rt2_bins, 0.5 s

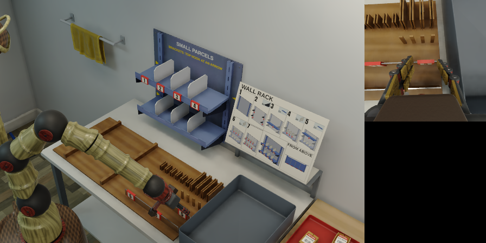R 575 -176 85, 48 22 -85, 41 -91 0, 61. Camera 93 -1260 1425, 33 73 -60, 91 -41 1

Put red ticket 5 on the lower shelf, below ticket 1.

0 128 127 112 128 127 126 137
